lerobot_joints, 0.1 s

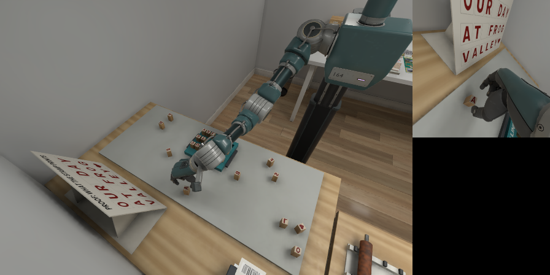R joints 50 14 -6 49 -21 -84 66, 695 -376 905, 1 0 -100, 31 -95 0, 28, tips 15 17 124, 15 77 126, 6 43 74, -10 40 66, -22 39 59. Torso joints 765. Base. Camera 947 -89 1572, -56 -38 -74, -52 85 -4
{"j1.pos": 50.2, "j2.pos": 14.1, "j3.pos": -5.6, "j4.pos": 49.3, "j5.pos": -20.5, "j6.pos": -83.5, "j7.pos": 66.3, "grip.pos": 29, "thumb_x.pos": 14.8, "thumb_y.pos": 17.0, "thumb_z.pos": 124.4, "index_x.pos": 14.7, "index_y.pos": 76.7, "index_z.pos": 125.9, "middle_x.pos": 6.3, "middle_y.pos": 43.3, "middle_z.pos": 74.2, "ring_x.pos": -9.6, "ring_y.pos": 40.5, "ring_z.pos": 65.9, "little_x.pos": -21.6, "little_y.pos": 39.4, "little_z.pos": 59.1, "t1.pos": 764.9, "forward.pos": 0.0, "left.pos": 0.0, "turn_left.pos": 0.0}

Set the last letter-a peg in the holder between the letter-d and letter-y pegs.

{"j1.pos": 49.4, "j2.pos": 13.8, "j3.pos": -5.7, "j4.pos": 47.7, "j5.pos": -20.7, "j6.pos": -81.4, "j7.pos": 67.3, "grip.pos": 21, "thumb_x.pos": 14.8, "thumb_y.pos": 21.4, "thumb_z.pos": 124.4, "index_x.pos": 14.8, "index_y.pos": 69.4, "index_z.pos": 125.9, "middle_x.pos": 6.3, "middle_y.pos": 43.5, "middle_z.pos": 73.9, "ring_x.pos": -9.6, "ring_y.pos": 40.5, "ring_z.pos": 66.1, "little_x.pos": -21.4, "little_y.pos": 39.4, "little_z.pos": 59.2, "t1.pos": 764.9, "forward.pos": 0.0, "left.pos": -0.2, "turn_left.pos": 0.0}
